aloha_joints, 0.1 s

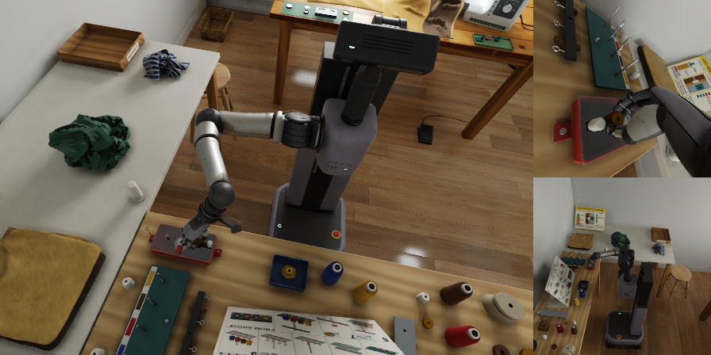R joints 118 92 67 118 -125 -86 76, 435 -404 833, 0 0 -100, 64 -77 0, 19, tips 13 24 104, 20 55 105, 5 57 105, -8 34 52. Torso joints 610. Base. Camera 761 -202 1728, -55 -3 -83, -14 99 6
[2.066, 1.610, 1.174, 2.066, -2.174, -1.509, 1.332, 0.24, 0.013, 0.024, 0.104, 0.020, 0.055, 0.105, 0.005, 0.057, 0.105, -0.008, 0.034, 0.052, 0.610, 0.000, 0.000, 0.000]

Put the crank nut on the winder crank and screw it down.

[2.092, 1.742, 1.193, 2.044, -2.023, -1.246, 0.766, 0.29, 0.013, 0.023, 0.104, 0.020, 0.057, 0.105, 0.005, 0.058, 0.105, -0.008, 0.034, 0.051, 0.610, 0.000, 0.000, 0.000]
